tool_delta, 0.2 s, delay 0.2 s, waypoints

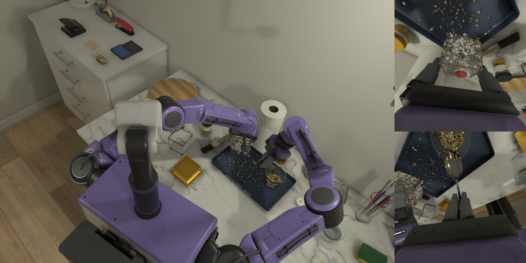R 310 1015 687, -38 92 -9, 23 0 -97, 9. L 251 1062 856, 12 92 38, -96 1 27, 88. Base. Camera 1954, 4 77 64, 100 -5 0

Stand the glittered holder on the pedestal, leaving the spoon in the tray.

R499496515496511522491 L500520468512510531490 B500500500
